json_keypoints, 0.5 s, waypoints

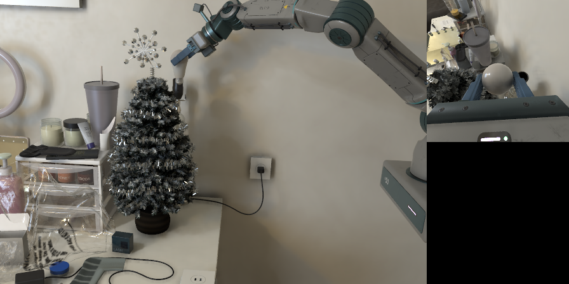R 803 -222 508, 75 -18 -64, -24 -97 0, 55. Camera 623 1153 668, 4 -96 -29, -100 -6 4
{"arm": {"points": [713.2, -199.7, 585.1, 811.7, -185.2, 508.2, 793.6, -258.3, 508.2]}}

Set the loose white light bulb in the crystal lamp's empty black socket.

{"arm": {"points": [727.8, -268.0, 610.2, 827.0, -255.9, 534.9, 810.1, -324.3, 534.6]}}
